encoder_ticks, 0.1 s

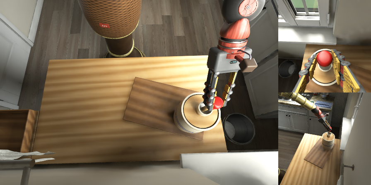R joints -47 40 1 89 -49 24 -108, 645 542 342, 58 17 -80, 28 -96 0, 39. Torso joints 411. Camera 815 314 828, -31 -6 -95, -16 99 -1
1509,2500,2064,3063,1489,2324,824,39,411

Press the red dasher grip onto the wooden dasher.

1509,2501,2065,3063,1487,2323,825,50,411
